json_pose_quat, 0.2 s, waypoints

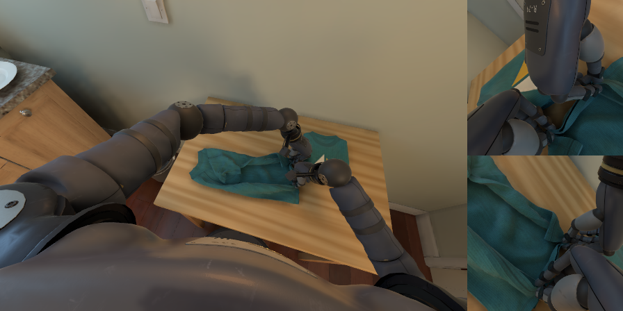R 387 -166 808, -26 -7 -96, 93 26 -27, 0, tips 15 42 124, 21 55 127, 2 48 124, -13 51 122, -28 53 110. L 492 -147 803, 1 11 -99, 3 99 11, 0, tips 15 -43 123, 22 -53 126, 3 -47 124, -13 -50 122, -28 -52 110. Camera 114 14 1430, 48 11 -87, 22 -98 0
{"right": {"position": [0.387, -0.166, 0.808], "rotation": [0.083, -0.597, -0.791, 0.107], "gripper": 0.000, "thumb": [0.015, 0.042, 0.124], "index": [0.021, 0.055, 0.127], "middle": [0.002, 0.048, 0.124], "ring": [-0.013, 0.051, 0.122], "little": [-0.028, 0.053, 0.110]}, "left": {"position": [0.492, -0.147, 0.803], "rotation": [0.002, 0.017, 0.998, 0.053], "gripper": 0.000, "thumb": [0.015, -0.043, 0.123], "index": [0.022, -0.053, 0.126], "middle": [0.003, -0.047, 0.124], "ring": [-0.013, -0.050, 0.122], "little": [-0.028, -0.052, 0.110]}}

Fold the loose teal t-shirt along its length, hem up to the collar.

{"right": {"position": [0.389, -0.166, 0.808], "rotation": [0.081, -0.597, -0.791, 0.103], "gripper": 0.035, "thumb": [0.015, 0.018, 0.124], "index": [0.021, 0.074, 0.126], "middle": [0.003, 0.073, 0.125], "ring": [-0.014, 0.072, 0.122], "little": [-0.028, 0.076, 0.110]}, "left": {"position": [0.492, -0.148, 0.802], "rotation": [0.002, 0.018, 0.998, 0.054], "gripper": 0.017, "thumb": [0.015, -0.027, 0.124], "index": [0.021, -0.063, 0.125], "middle": [0.003, -0.063, 0.125], "ring": [-0.013, -0.067, 0.122], "little": [-0.027, -0.069, 0.110]}}
